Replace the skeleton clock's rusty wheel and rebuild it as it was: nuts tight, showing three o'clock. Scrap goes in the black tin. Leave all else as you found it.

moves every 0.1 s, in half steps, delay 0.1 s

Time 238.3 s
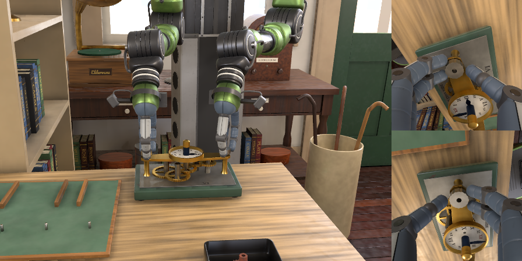C519 R468587472500600500494500600025t500479645i512521647m488521647e474529575 L513587477500600500471500404024t500521645i512479647m488480646e561525569

R503502502500396500500t500499500 L503502502500396500500m500499500
R503500502500370500500t500499500 L503502502500370500500t500501500m500499501
R504500501498356499500 L503500500498356499500
R504500501498348499500 L501498498497348500500
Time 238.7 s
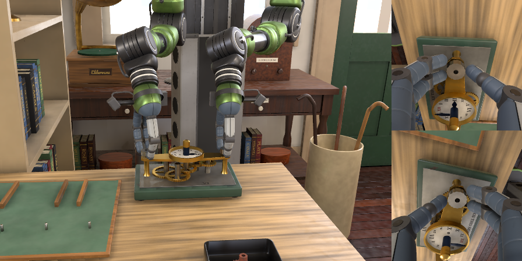C519 R468587472499600501452498588026t500478645i512522647m488521647e475530572 L514587477500600501515501401025t500521645i512479647m488479646e557524567

R503500500497344498500t500505500i500494500m500495500 L503498500498344499500t500496500i500505500m500505500
R502498501500344497500 L503498502498344499500
R503498502500362497500t500505500i500494500m500495500 L503498502500362497500i500505500m500505500
R503498502501406498500t500505500i500500499m500500499 L502498504500406497500t500496501i500501500m500505500
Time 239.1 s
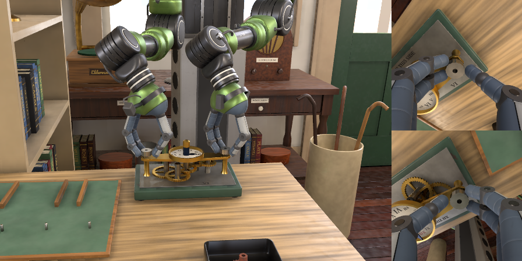C519 R468588472499600500403499523021t500481645i512519647m488519647e473531561 L514587477499600500583501445020t500519645i512482647m488482647e549517557

R503498502501468498500t500502500m500501500 L503500502500468497500t500498499i500502499m500502499
R502500501500542500500t500502499i500494498m500495499 L503500502500542500500t500495498i500505498m500503499
R502500501502600501500t500505498i500491498m500491498 L502502501500600500500i500506497m500503498
R502500501500636500500t500508497i500490498m500489497 L499500502500636500500i500506498
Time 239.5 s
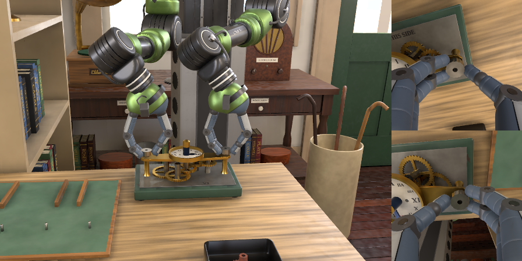C519 R469587472500600500400500491019t500484646i512519647m488519647e471531555 L514587477500600500596500473018t500517645i512482647m488484647e545514552

R502500501500650500500t500508497i500493498 L499500502498650499500
R502500501498654499500i500493498m500491497 L499500502498654499500t500495498i500507498m500503499
R502500501497652500500 L500500500497652500500t500494498m500503499
R500500503497646500500m500492497 L500498500497646500500t500493497i500507498m500504499
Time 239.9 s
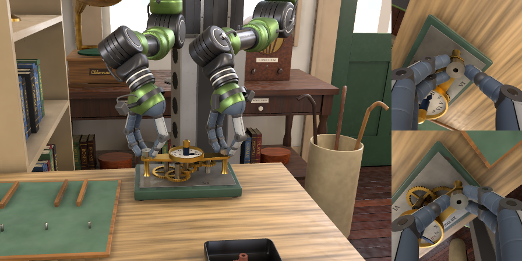C519 R468587472499600501422499562016t500484645i512517647m488517647e474530567 L513587477500600501552501414017t500518645i512483646m488484646e553521562

R502500501497634500500 L500498500496634502500
R502498501496598499500 L500498500496596502500
R503498500494558501500 L501498498496556502500t500493498
hold
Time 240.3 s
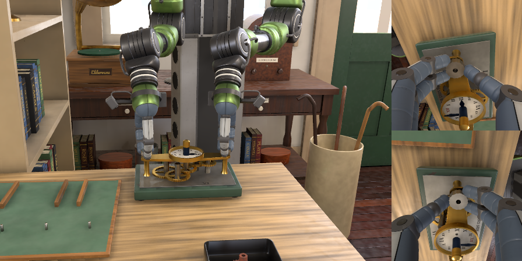C519 R468587472500600502483498599016t500483645i512516647m488516646e474529575 L513587477501600501481501402016t500517644i512483647m488484646e560525568

hold
hold
hold
hold
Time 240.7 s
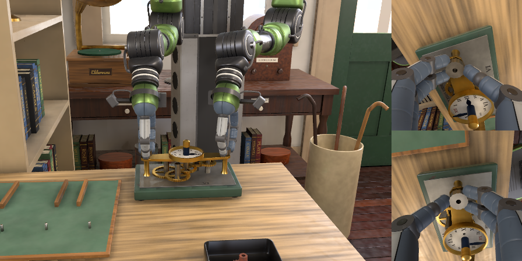C519 R468587472500600500494500600016t500483645i512516647m488517646e474529576 L513587477501600500471500404016t500517645i512483647m488484646e561525569

R504500501500494500500t500505498i500496499m500496499 L503498500499494502500t500497499i500505499m500503499
R504500501500484500500t500501500i500499500m500499500 L503498500499482502500t500499500i500501500m500501500
R506500502500450500500t500499500i500501500m500501500 L504500501499450502500t500501500i500499500m500499500
R505500503500416500500t500497500i500502500m500503500 L504500501502414501500t500503500i500497500m500498500
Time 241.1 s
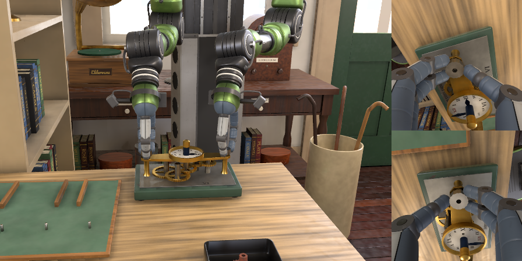C519 R468587472500600500489500599018t500483646i512518647m488517647e474529575 L513587477500600500475500403018t500517645i512482647m488483647e561525569

R505500503500382500500t500496500i500503500m500504500 L503502502502382501500t500503500i500497500m500497500
R503500502498362499500t500496500i500503500 L503502502500362500500i500497500
R503500500498350499500 L502500501498352499500
R503500500497346498500t500504500i500494499m500496500 L502498501498346499500t500498501i500505500m500504500
